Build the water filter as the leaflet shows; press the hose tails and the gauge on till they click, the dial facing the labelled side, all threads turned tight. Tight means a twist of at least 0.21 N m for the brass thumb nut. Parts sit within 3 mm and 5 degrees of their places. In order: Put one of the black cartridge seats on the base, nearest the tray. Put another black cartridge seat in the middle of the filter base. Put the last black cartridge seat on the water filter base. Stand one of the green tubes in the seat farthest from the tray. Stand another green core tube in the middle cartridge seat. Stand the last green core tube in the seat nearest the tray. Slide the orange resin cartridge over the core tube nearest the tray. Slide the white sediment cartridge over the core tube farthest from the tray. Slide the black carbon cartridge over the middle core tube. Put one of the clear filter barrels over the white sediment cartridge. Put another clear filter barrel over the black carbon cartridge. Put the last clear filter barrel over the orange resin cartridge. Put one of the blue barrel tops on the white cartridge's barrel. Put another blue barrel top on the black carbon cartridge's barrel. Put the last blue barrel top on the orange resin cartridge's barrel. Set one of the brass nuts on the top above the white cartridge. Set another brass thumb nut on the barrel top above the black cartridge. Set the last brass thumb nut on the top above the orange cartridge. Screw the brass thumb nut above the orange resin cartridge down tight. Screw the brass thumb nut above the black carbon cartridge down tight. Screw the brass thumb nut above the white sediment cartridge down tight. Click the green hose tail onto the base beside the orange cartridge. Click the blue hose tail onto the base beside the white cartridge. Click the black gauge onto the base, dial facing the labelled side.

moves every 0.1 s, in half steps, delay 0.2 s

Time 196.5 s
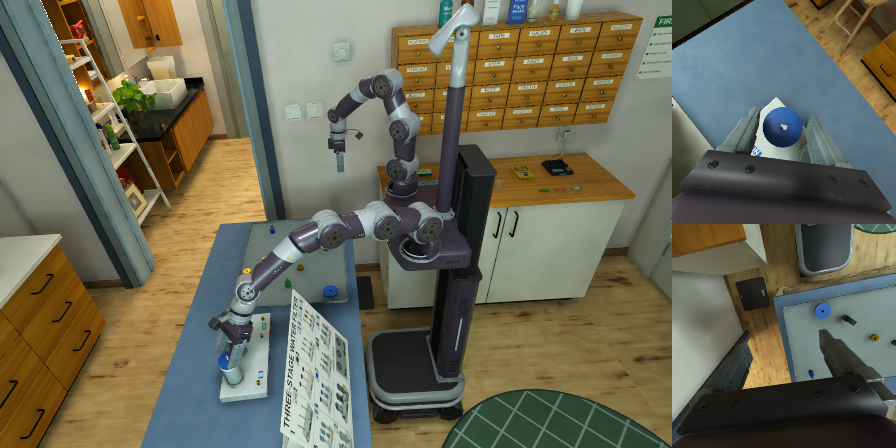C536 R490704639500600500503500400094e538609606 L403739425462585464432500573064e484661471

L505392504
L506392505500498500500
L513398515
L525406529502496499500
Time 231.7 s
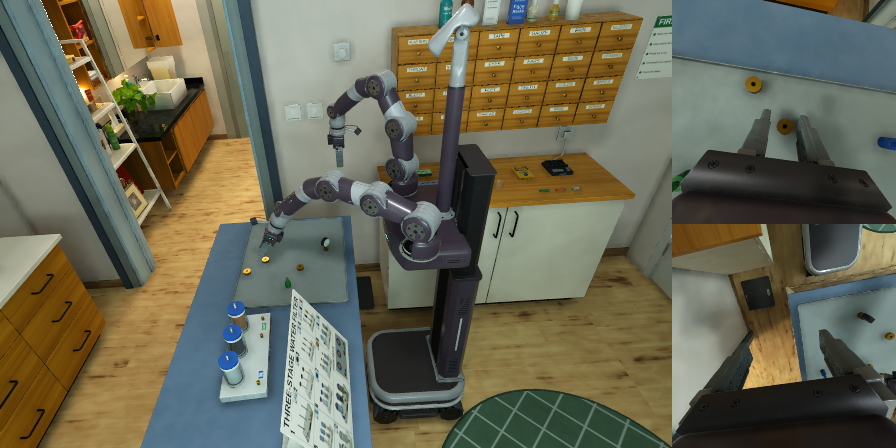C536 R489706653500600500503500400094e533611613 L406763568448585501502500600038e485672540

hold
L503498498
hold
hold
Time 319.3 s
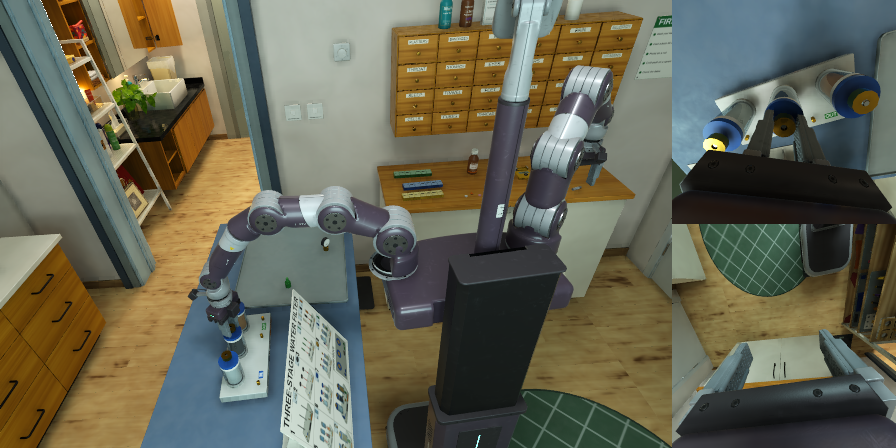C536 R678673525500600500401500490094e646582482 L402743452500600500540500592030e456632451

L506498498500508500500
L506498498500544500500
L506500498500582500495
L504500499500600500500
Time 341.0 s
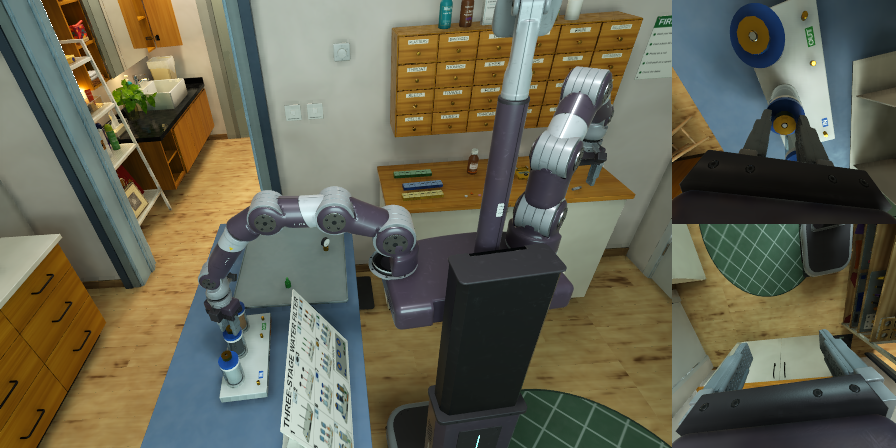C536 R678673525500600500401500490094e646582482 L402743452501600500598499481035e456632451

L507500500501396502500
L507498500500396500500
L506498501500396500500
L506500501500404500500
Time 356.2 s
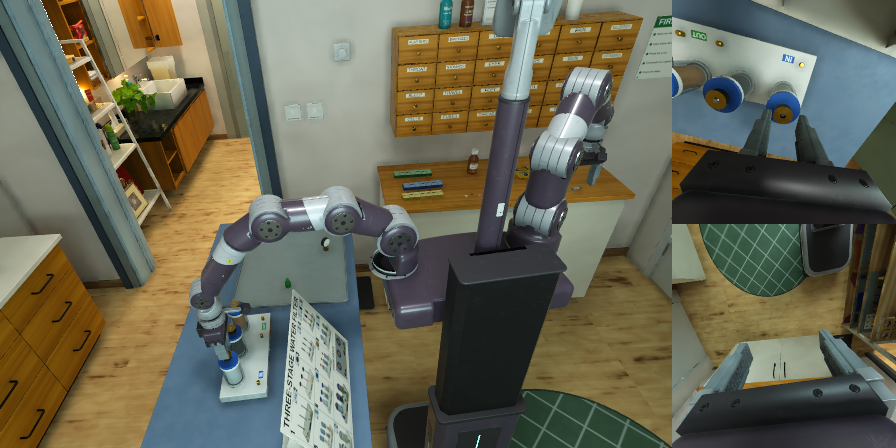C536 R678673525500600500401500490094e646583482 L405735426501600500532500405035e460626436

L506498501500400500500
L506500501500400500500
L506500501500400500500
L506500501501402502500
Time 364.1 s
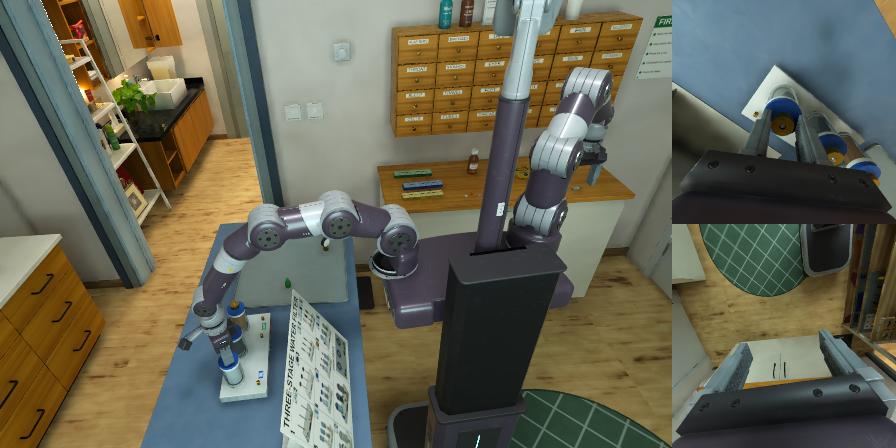C536 R678673525500600500401500490094e646583482 L404743427501600500445500583035e458632436

L507500503500398500500
L507498503500396500500
L506498501500398500500
L506500501500398500500
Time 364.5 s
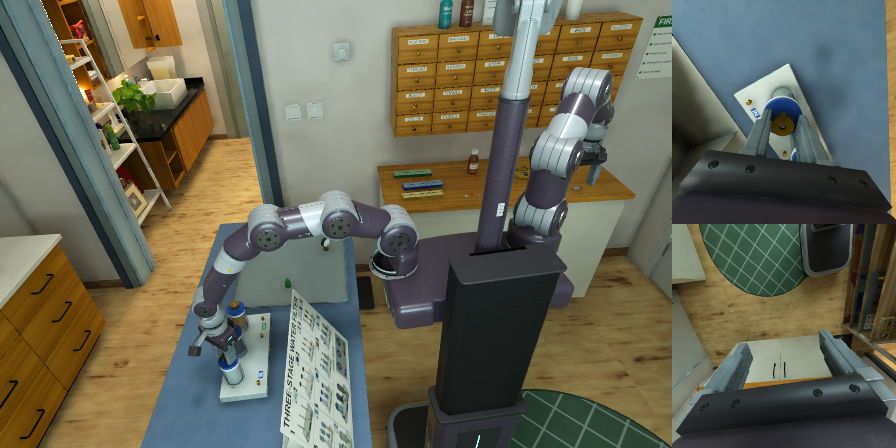C536 R678673525500600500401500490094e646583482 L404743427500600500407500536035e458632436

L507500500500396500500
L506500501500396500500
L506498501500396500500
L506498501500396500500
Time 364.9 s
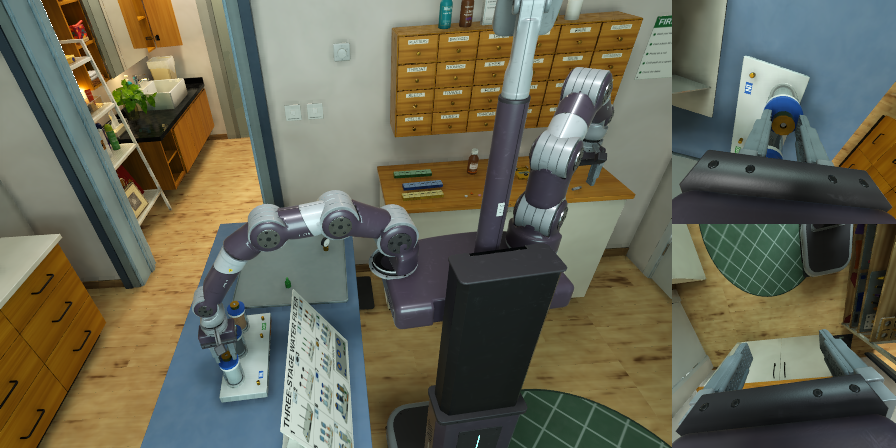C536 R678673525500600500401500490094e646583482 L404743427500600500408500461035e458632436

L506498501500394500500
L506500501500396500500
L506500501500396500500
L507500500500396500500
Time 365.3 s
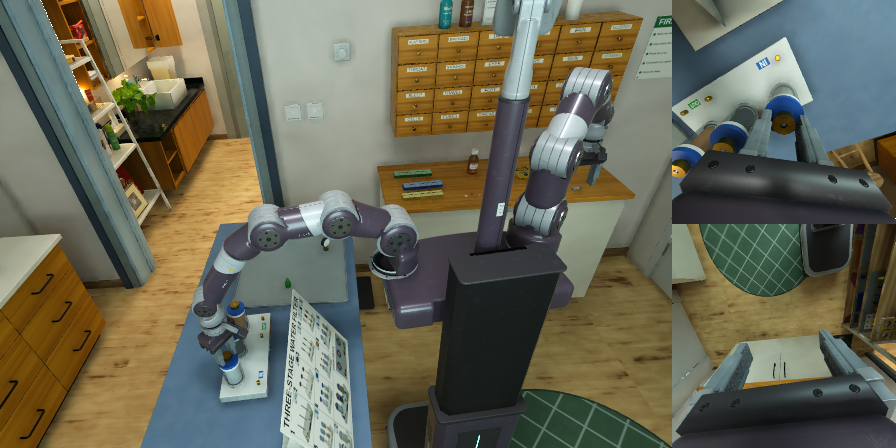C536 R678673525500600500401500490094e646583482 L404743427501600500473500404035e458632436

L507498500500396500500
L506498501500396500500
L506498501501396502500
L507500503501398502500
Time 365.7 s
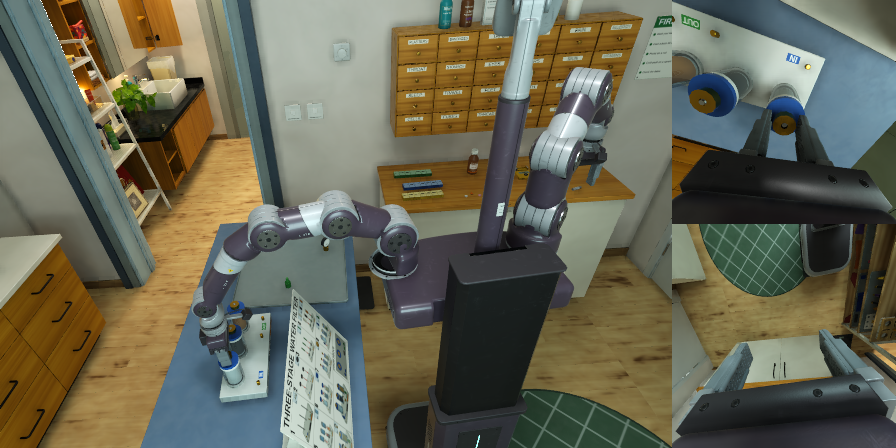C536 R678673525500600500401500490094e646583482 L404743427501600500549500413035e458632436

L506498501500398500500
L506498501500396500500
L506500501500396500500
L506500501500396500500
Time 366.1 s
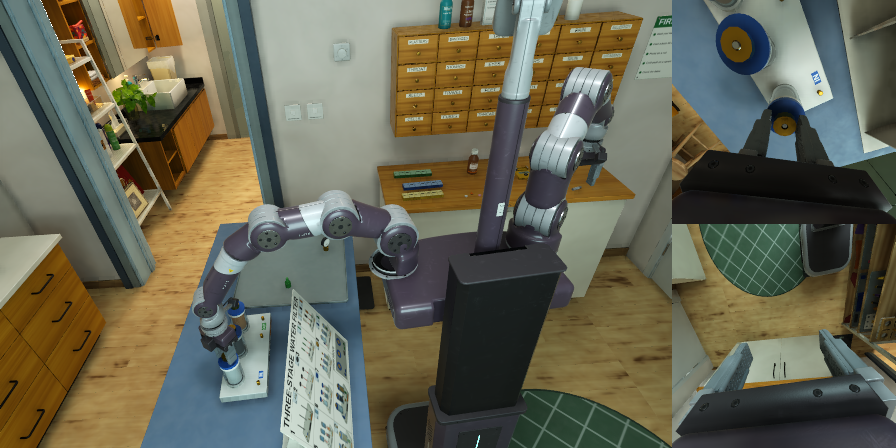C536 R678673525500600500401500490094e646583482 L404743427501600501593500463035e458632436

L506498501498396501500
L506498501498396501500
L506500501500396500500
L506500501501396502500
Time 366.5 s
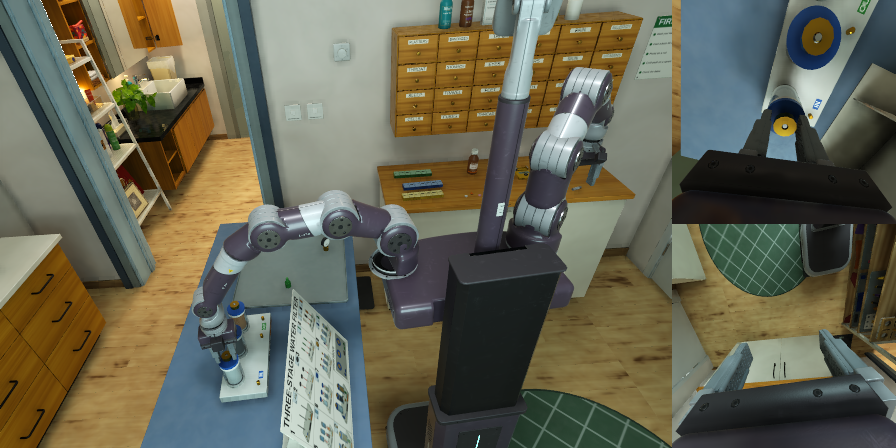C536 R678673525500600500401500490094e646583482 L404743427500600500592500540035e458632436

L506498501500396503500
L506498501500404500500
L506500501500440500500
L506500501500478500500
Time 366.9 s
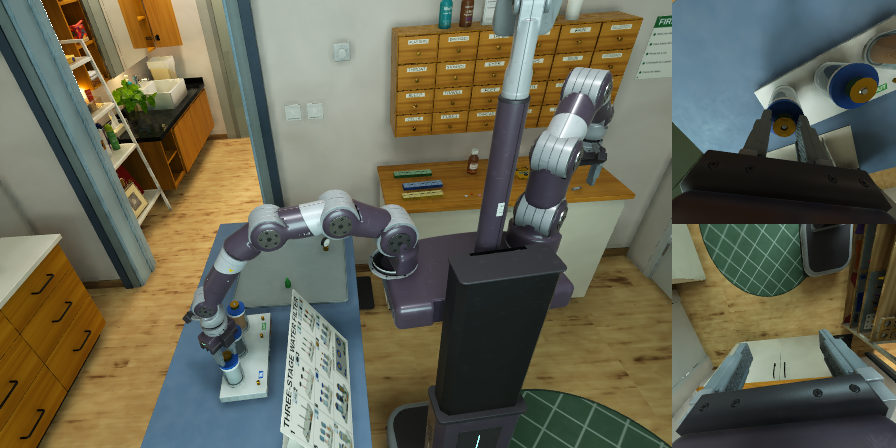C536 R678673525500600500401500490094e646583482 L404743427500600500538500593035e458632436

hold
L506498501500500500495
hold
hold
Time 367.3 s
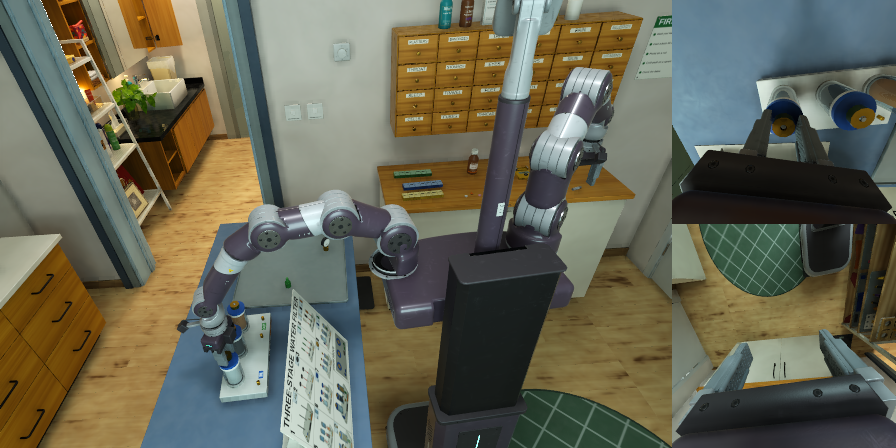C536 R678673525500600500401500490094e646583482 L404743427500600500520500598035e458632436

L507500500498502501495
hold
L506500501500500500495
hold
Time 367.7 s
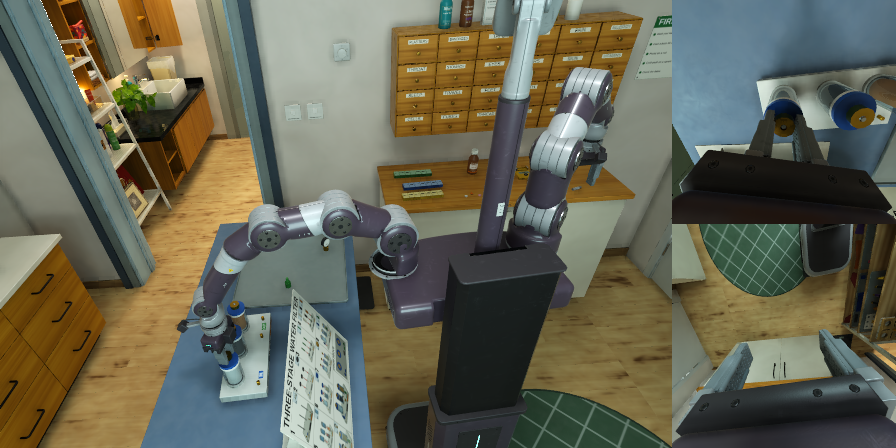C536 R678673525500600500401500490094e646583482 L404743427500600500520500598027e458632436

hold
L506498501500508500500
L506498501500544500500
L506498501500582500500
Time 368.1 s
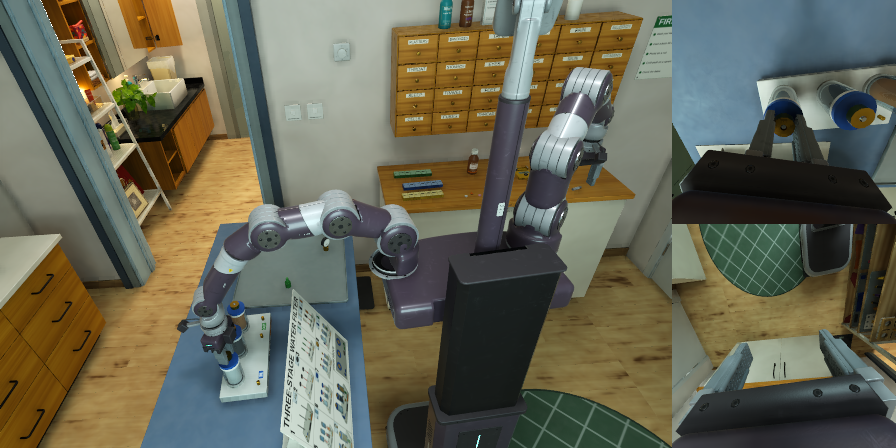C536 R678673525500600500401500490094e646583482 L404743427500600500522500597027e458632436

L507498500500600500500
L507498500500604500500
L507498500500604500500
L504498499500604500500
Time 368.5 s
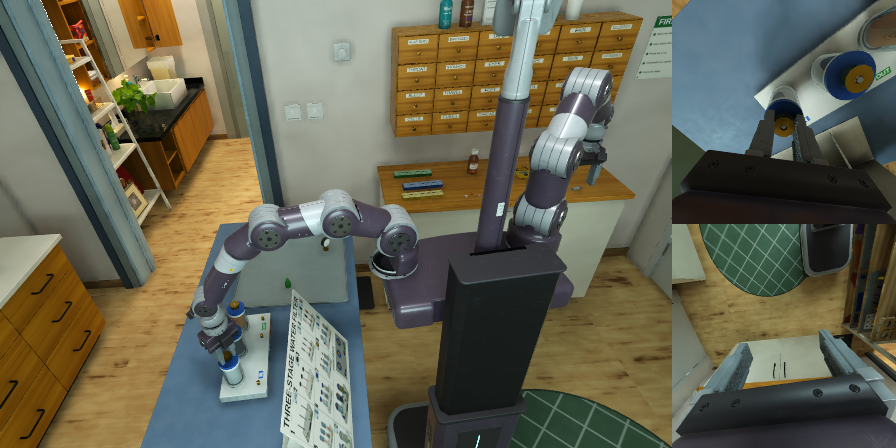C536 R678673525500600500401500490094e646583482 L404743427500600500579500561027e458632436

L504498499500604500500
L504498499500604500500
L503498498500604500500
L503498498500604500500
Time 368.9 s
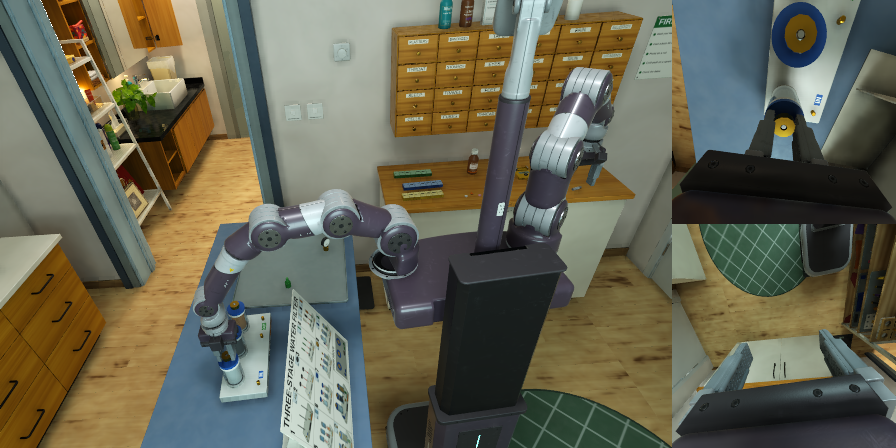C536 R678673525500600500401500490094e646583482 L405743427500600500599500487027e458632436

L502498499500604500500
L502498499500604500500
L502498499500604500500
L500498500498604501500
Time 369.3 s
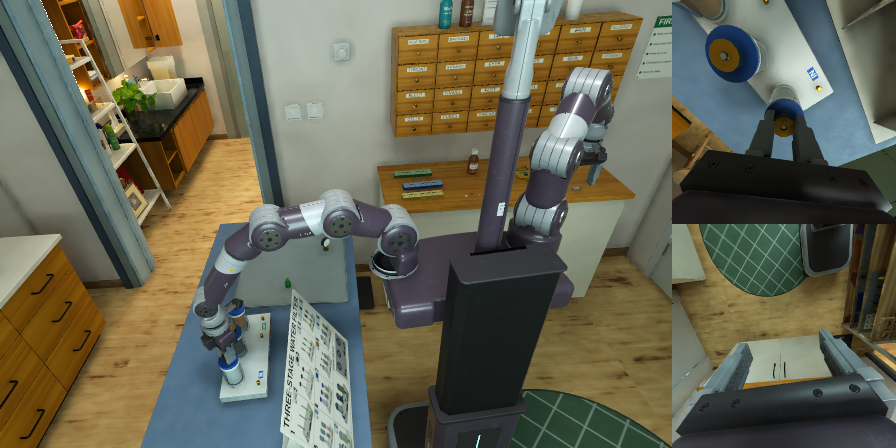C536 R678673525500600500401500490094e646583482 L405743427501600501561500421027e458632436

L500498500500604503500
L500498500501606502500
L500498500498606501500
L500498503500604503500
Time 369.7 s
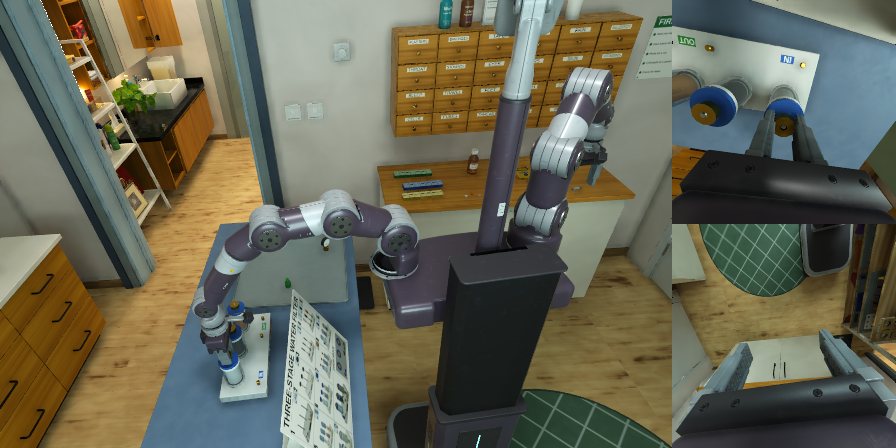C536 R678673525500600500401500490094e646583482 L405743427502600500477501403027e458633436

L500498503501602502500
L500498503501604502500
L501498504501604502500
L501498504501604502500
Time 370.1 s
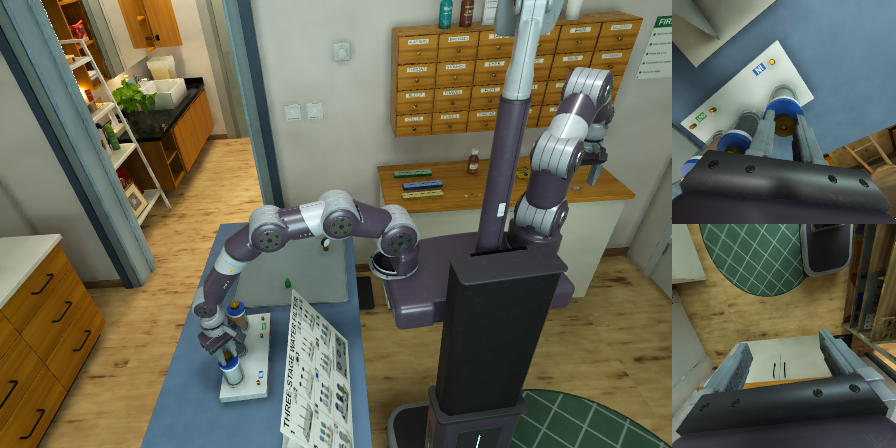C536 R678673525500600500401500490094e646583482 L405743427501600500421501439027e458633436

L501498504501604502500
L502498503501604502500
L503498505501604502500
L503498505501604502500
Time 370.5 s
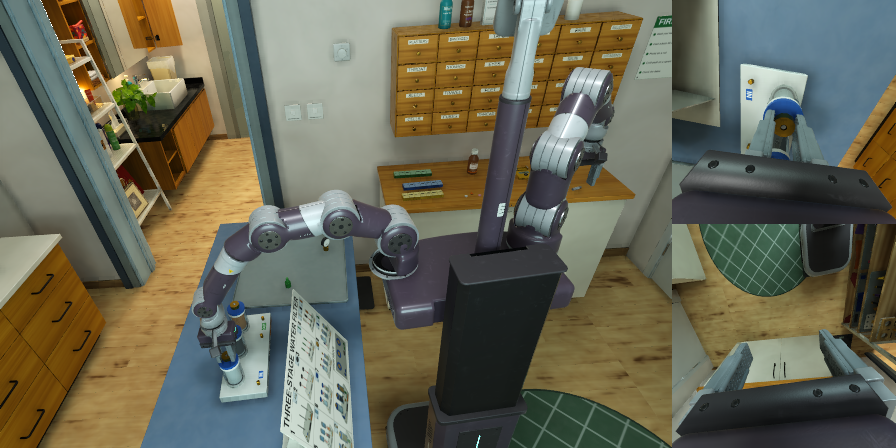C536 R678673524500600500401500490094e646583482 L405743426501600500401501513027e458633436

L503496505501604502500
L505496504501598502500
L505496504501560502500
L505496504500520500500
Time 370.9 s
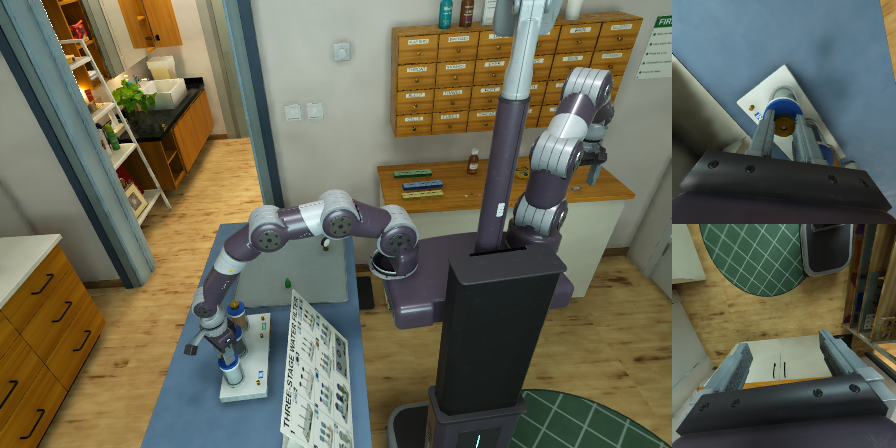C536 R677673525500600500401500490094e646583482 L404743427501600500438501578027e458632436

hold
L505496504501500502500
hold
hold
L505496504500500500510
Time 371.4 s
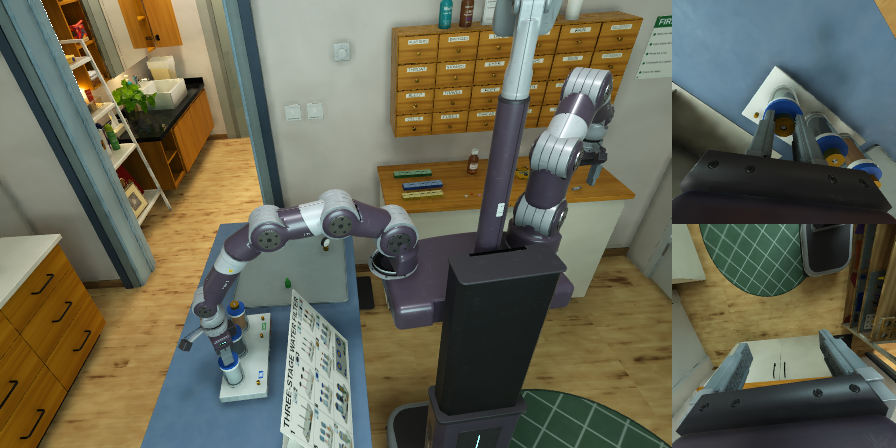C536 R678673525500600500401500490094e646583482 L404743427500600500445500584027e458632436

L505496504500500500508
hold
hold
L506500501501492502500
L507500500501456502500
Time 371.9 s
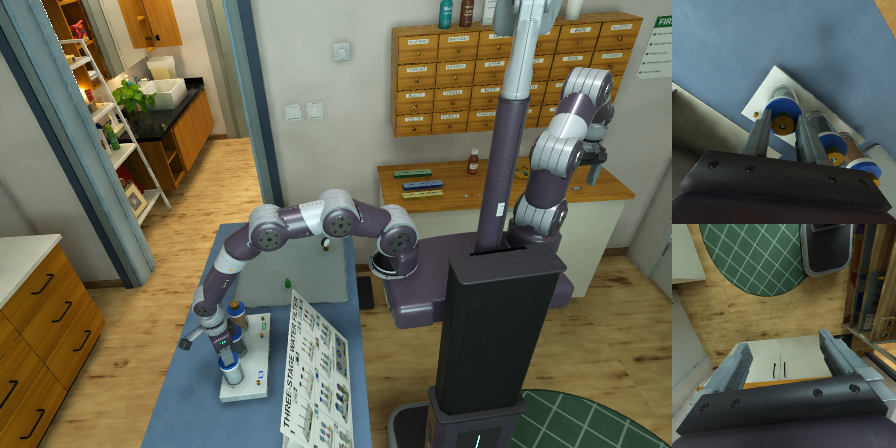C536 R678673525500600500401500490094e646583482 L404743427501600500446501584035e458632437

L507500500500416500500
L506498501500398500500
L506498501500396500500
L506498501500396500500
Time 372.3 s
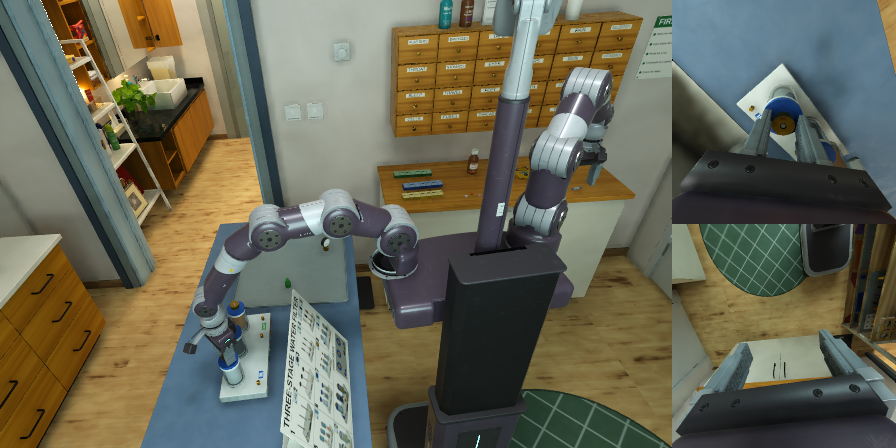C536 R678673525500600500401500490094e646583482 L404743427500600500411500545035e458632436

L506500501500396500500
L506500501500396500500
L506498501500396500500
L506498501500396500500
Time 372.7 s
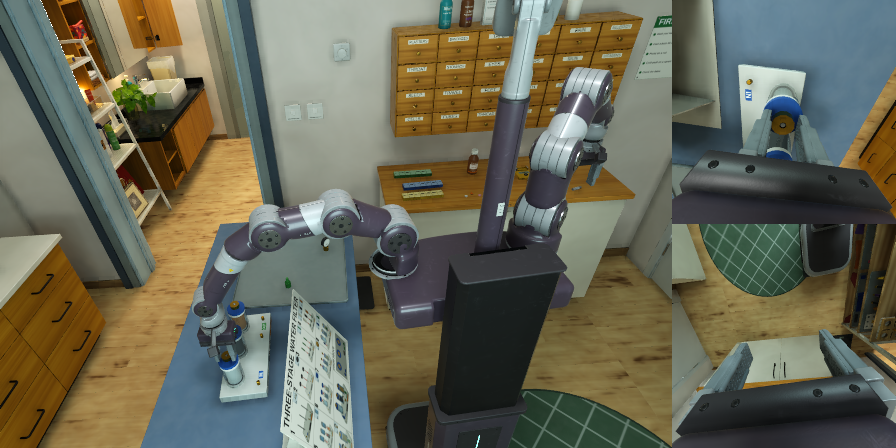C536 R678673525500600500401500490094e646583482 L404743427501600500402501479035e458633436

L506498501500396500500
L508500501500396500500
L508500501500396500500
L506498501500396500500
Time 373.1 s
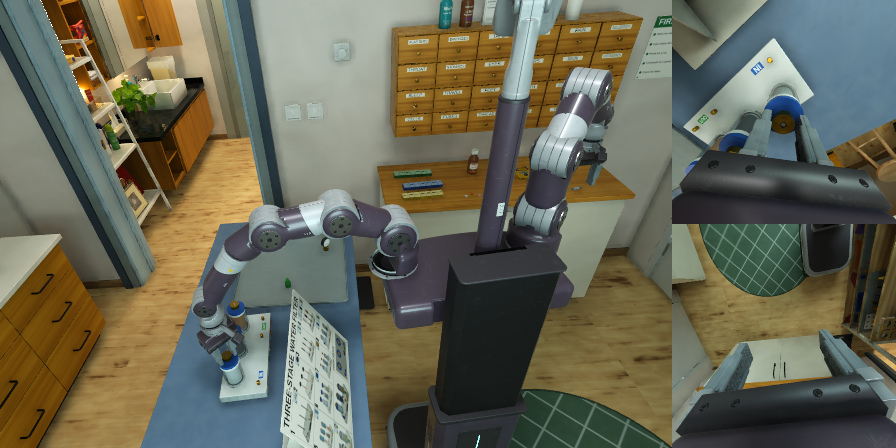C536 R678673525500600500401500490094e646583482 L404743427501600500455500411035e458633436

L506498501500396500500
L506498501500396500500
L506500501500396500500
L506500501500396500500
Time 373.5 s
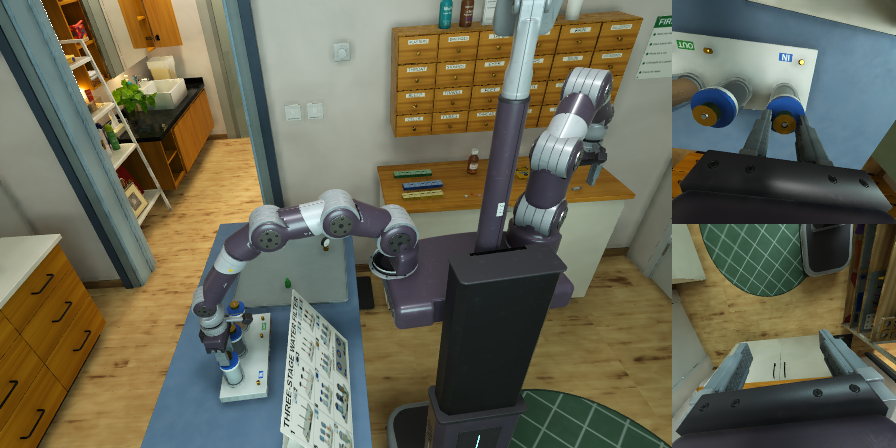C536 R678673525500600500401500490094e646583482 L404743427501600500521500402035e458633436

L506498501501396502500
L506498501500396503500
L506498501498396501500
L506498501500398500500
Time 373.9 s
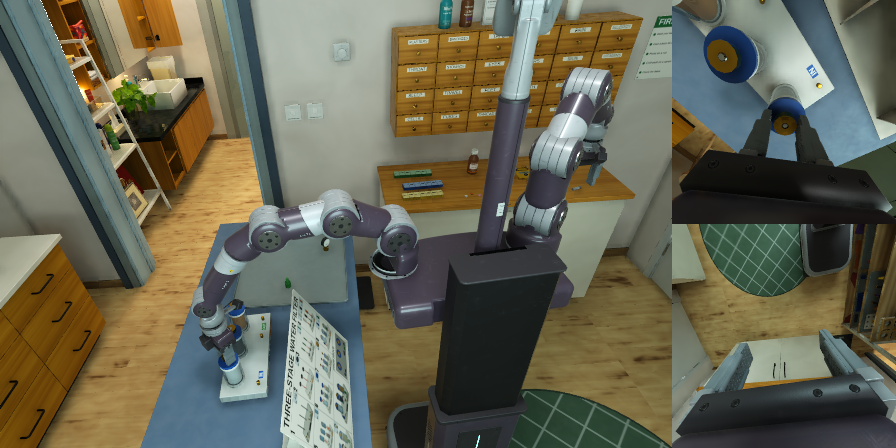C536 R678673525500600500401500490094e646583482 L404743427500600501584500446035e458632436

L506500501500396500500
L506500501500396500500
L506498501501396502500
L506498501501396502500
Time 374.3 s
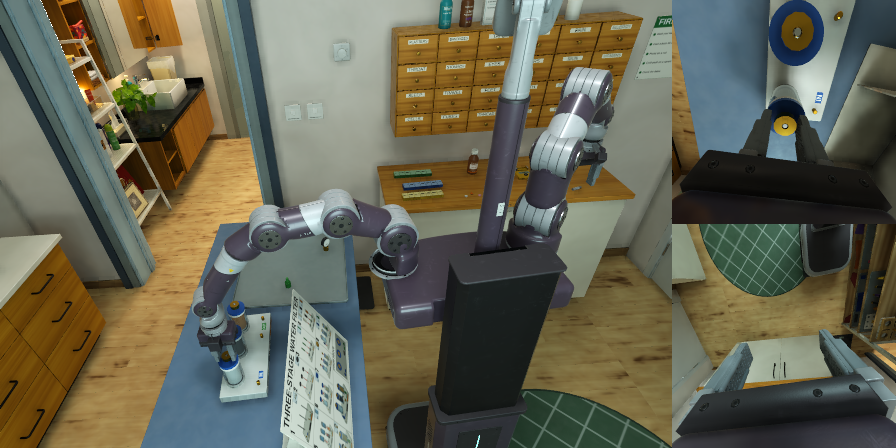C536 R678673525500600500401500490094e646583482 L404743427501600500598499521035e458633436

L507498500500396500500
L506498501498396501500
L506498501498404501500
L506500501500440500500
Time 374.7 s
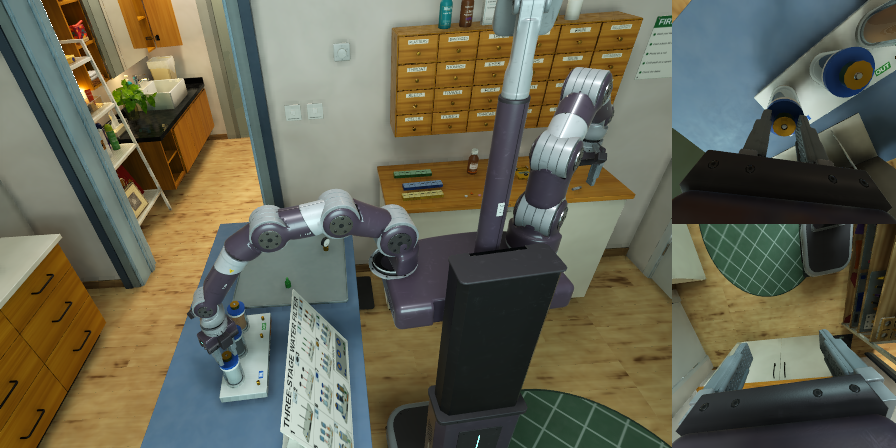C536 R678673525500600500401500490094e646583482 L404743427500600500554499584035e458632436

hold
hold
L506498501500500500495
hold
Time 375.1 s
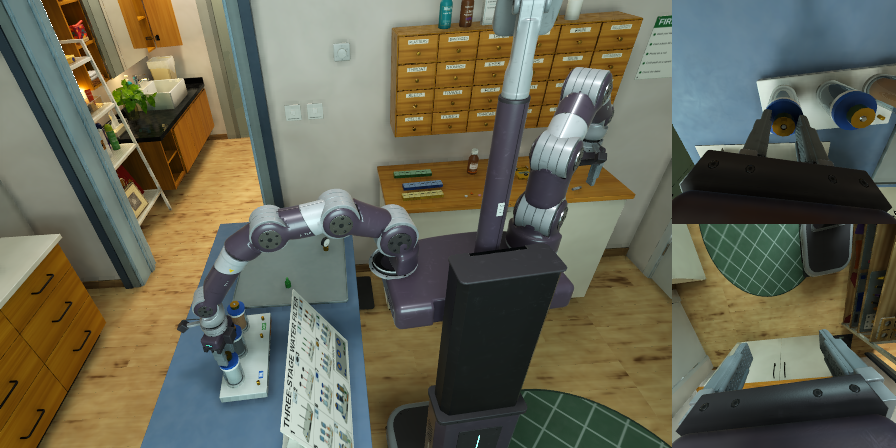C536 R678673525500600500401500490094e646583482 L404743427501600500520500598035e458633436

hold
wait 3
L506498501500500503495
hold
L506498501500500500495
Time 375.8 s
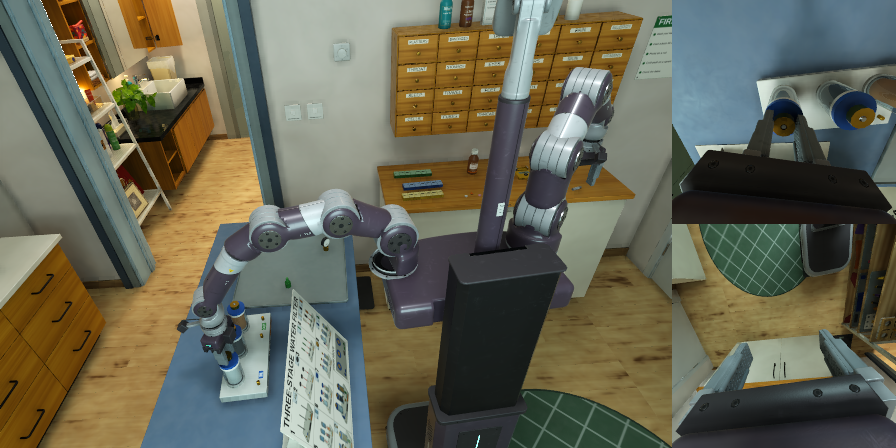C536 R678673525500600500401500490094e646583482 L404743427500600500520500598027e458632436

hold
L506498501500508500500
L506498501500544500500
L506498501500584500500
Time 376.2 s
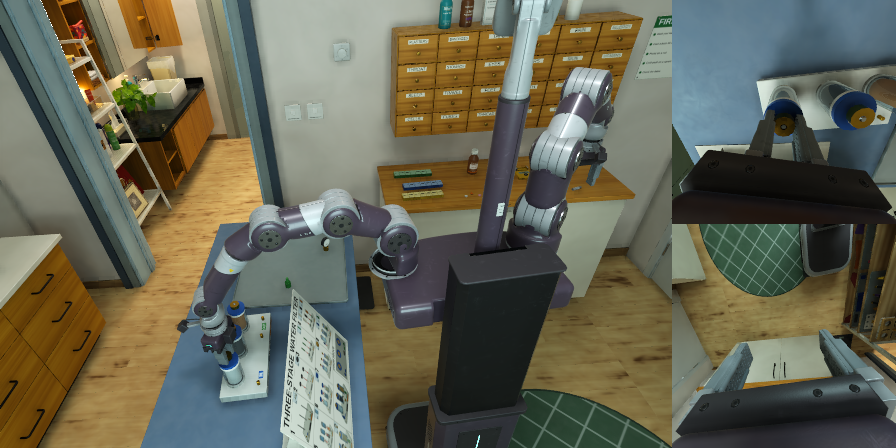C536 R678673525500600500401500490094e646583482 L404743427500600500521500598027e458632436

L506498501500600500500
L507498500500604500500
L507498500500604500500
L504498499500604500500
